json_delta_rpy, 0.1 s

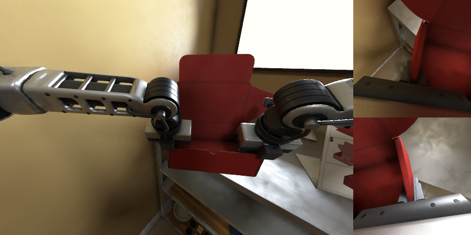R 398 -220 1009, 45 -8 -89, -17 -99 0, 9. L 435 2 1008, 45 -8 -89, -17 -99 0, 9. Base. Camera 131 -2 1256, 90 -2 -43, -3 -100 0

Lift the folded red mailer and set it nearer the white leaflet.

{"right": {"grip": 0.00}, "left": {"grip": 0.00}, "base": {"forward": 20.0, "left": -0.4, "turn_left": -2.8}}
